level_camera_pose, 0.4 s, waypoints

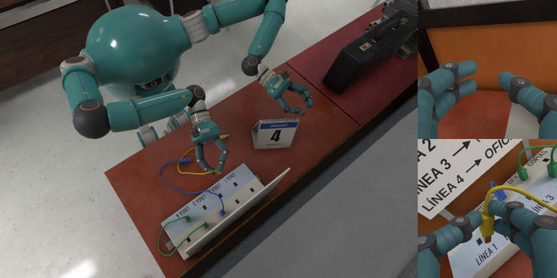R 36 708 270, 29 36 -88, -89 44 -11, 7, tips 0 -13 144, 12 8 146, -12 13 146. L 339 682 483, 74 14 -65, -67 15 -73, 22, tips 0 20 145, 12 -19 146, -12 -19 147. Base. Camera 844, 2 89 46, 100 -2 0
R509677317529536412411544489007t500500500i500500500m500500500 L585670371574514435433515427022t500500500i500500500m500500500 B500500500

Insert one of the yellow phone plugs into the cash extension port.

R534681314526517405404495473000t500526485i500479489m500478489 Lt500501500i500499500m500499500
